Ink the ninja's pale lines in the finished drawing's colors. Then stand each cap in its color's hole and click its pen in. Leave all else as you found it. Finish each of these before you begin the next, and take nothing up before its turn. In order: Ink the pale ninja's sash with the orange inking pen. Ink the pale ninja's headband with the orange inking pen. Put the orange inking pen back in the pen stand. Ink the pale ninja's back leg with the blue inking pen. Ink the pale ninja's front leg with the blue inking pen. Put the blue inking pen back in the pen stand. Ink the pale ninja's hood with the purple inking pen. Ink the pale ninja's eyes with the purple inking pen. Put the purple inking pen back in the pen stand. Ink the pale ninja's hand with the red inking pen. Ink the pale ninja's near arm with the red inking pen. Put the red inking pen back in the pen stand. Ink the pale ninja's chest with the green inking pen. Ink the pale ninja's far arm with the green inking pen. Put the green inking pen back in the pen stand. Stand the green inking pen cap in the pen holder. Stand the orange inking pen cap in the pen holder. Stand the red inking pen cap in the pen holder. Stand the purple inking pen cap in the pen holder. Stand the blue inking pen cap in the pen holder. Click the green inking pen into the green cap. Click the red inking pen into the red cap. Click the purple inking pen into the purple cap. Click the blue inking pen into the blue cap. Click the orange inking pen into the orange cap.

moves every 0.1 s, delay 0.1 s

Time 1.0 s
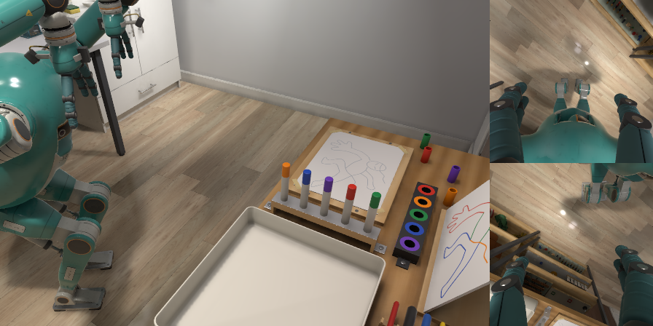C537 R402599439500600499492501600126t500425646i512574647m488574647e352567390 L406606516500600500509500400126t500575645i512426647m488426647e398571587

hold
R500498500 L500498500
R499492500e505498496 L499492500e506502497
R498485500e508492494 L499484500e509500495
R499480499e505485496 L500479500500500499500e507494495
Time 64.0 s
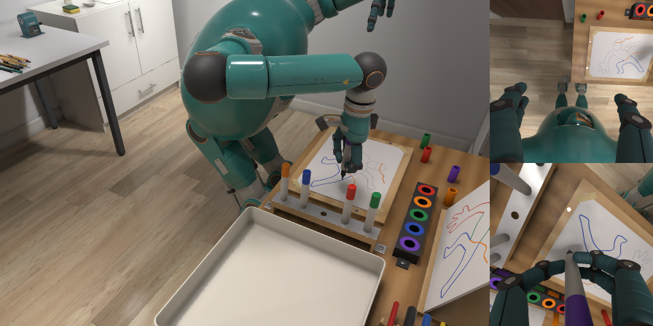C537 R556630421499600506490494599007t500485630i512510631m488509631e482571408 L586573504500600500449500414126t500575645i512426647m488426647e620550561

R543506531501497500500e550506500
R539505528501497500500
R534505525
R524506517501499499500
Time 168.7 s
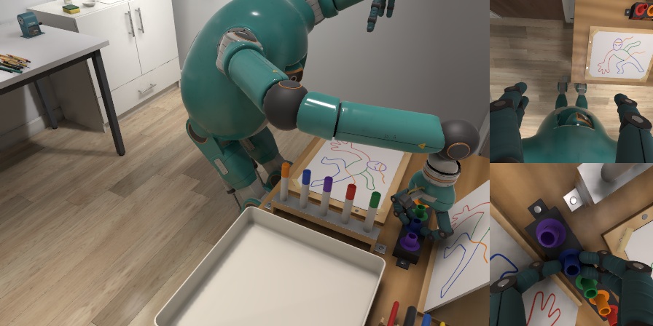C537 R586646385499600506451494587023t500478629i512518631m488519631e516585408 L586573504500600500449500414126t500575645i512426647m488426647e620550561

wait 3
R500499500
hold
hold
R500499500
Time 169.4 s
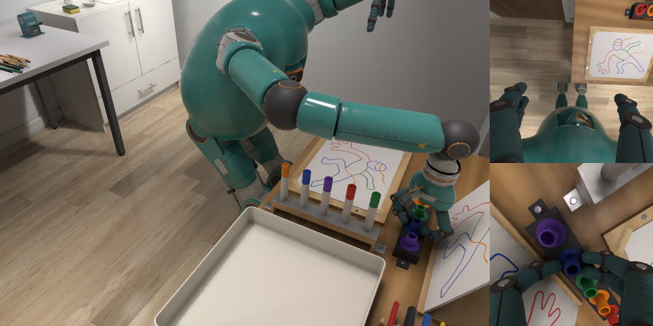C537 R586646385499600506451494587027t500478629i512521631m488521631e516585408 L586573504500600500449500414126t500575645i512426647m488426647e620550561

R500495500
R500489500
R499478500
R497470500500501500500t500502500i500499500m500499500
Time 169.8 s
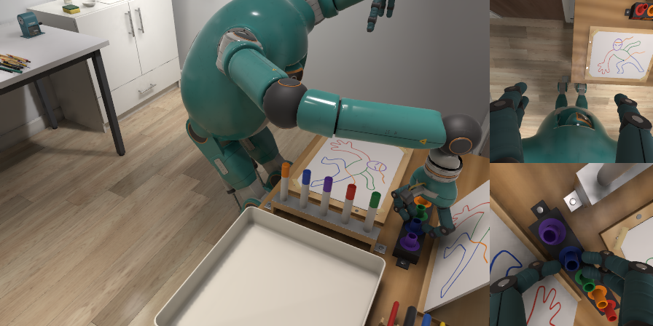C537 R586643385499600506451494587027t500478629i512521631m488521631e516584408 L586573504500600500449500414126t500575645i512426647m488426647e620550561

R489469499499507500500i500498500m500498500
R481470497498514500500e480482497 Le500500500
R475471496498517500500
R472471496499517500500
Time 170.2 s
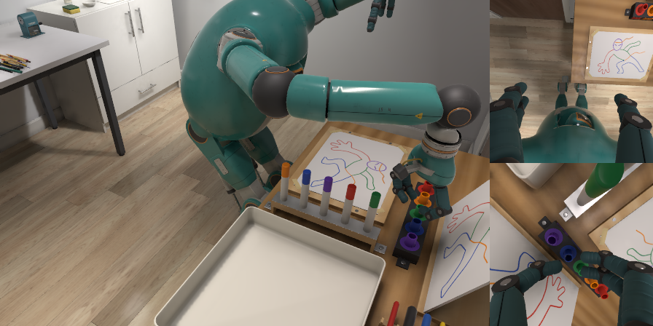C537 R580628385500600504464496593023t500479629i512520631m488520631e511578407 L586573504500600500449500414126t500575645i512426647m488426647e620550561

R472471496499518501500
R473472496498518501500
R475478496498515500500
R477486496499513500500
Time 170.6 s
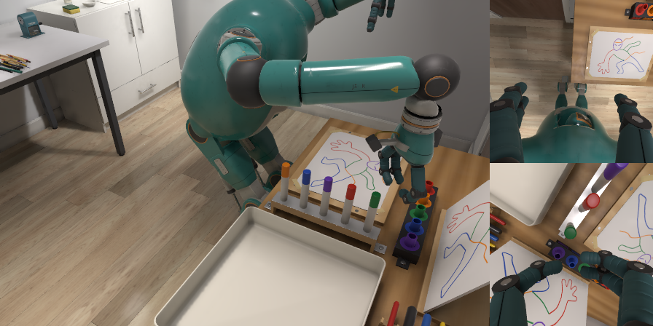C537 R567616383500600501490499600023t500480629i512520631m488519631e499572407 L586573504500600500449500414126t500575645i512426647m488426647e620550561

R481494497499510501500
R486498498499506501500
R491500499500504500500
R495500499
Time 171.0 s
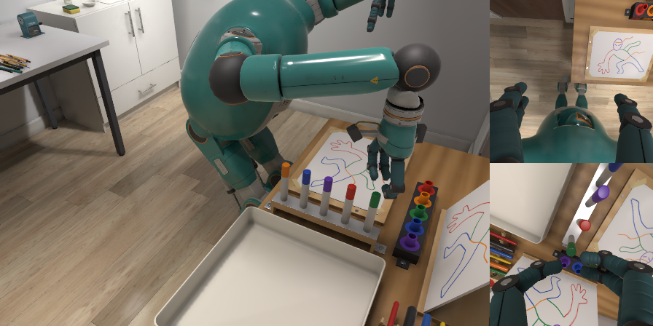C537 R560614382500600499503501600023t500480629i512520631m488519631e491570407 L586573504500600500449500414126t500575645i512426647m488426647e620550561

R498501499500501500500
R499500500
R499500500
hold
hold
